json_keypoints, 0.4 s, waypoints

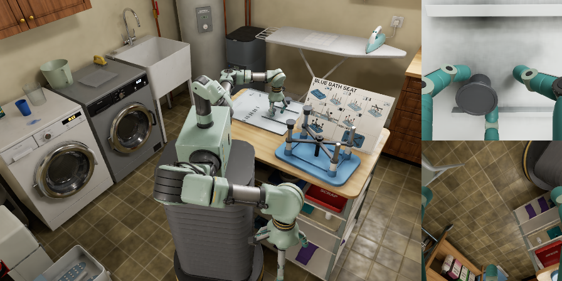R 334 -455 1112, 0 0 -100, 0 100 0, 142, tips 0 -82 147, 71 41 147, -71 41 147. L 295 645 869, 0 0 -100, 100 6 0, 57, tips 0 37 147, 32 -18 147, -32 -18 147. Base. Camera 300 -960 1952, -20 75 -63, 98 19 -9
{"right": {"points": [334.7, -455.2, 1232.1, 334.3, -536.1, 1112.1, 334.4, -374.0, 1112.2], "thumb": [0.0, -81.8, 146.7], "index": [70.7, 40.8, 146.7], "middle": [-70.7, 40.8, 146.7]}, "left": {"points": [295.3, 645.3, 989.1, 333.7, 647.7, 869.0, 256.4, 643.2, 869.2], "thumb": [0.0, 36.9, 146.7], "index": [31.9, -18.1, 146.6], "middle": [-31.6, -18.3, 146.6]}, "base": [0.0, 0.0, 0.000]}

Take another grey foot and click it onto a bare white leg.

{"right": {"points": [334.1, -455.3, 1232.3, 333.9, -536.1, 1112.2, 334.0, -374.0, 1112.4]}, "left": {"points": [276.1, 644.4, 986.5, 315.1, 647.1, 866.5, 237.4, 642.4, 866.5], "thumb": [0.0, 36.7, 146.7], "index": [32.5, -18.3, 146.5], "middle": [-31.8, -18.3, 146.5]}, "base": [0.1, -0.1, 0.000]}
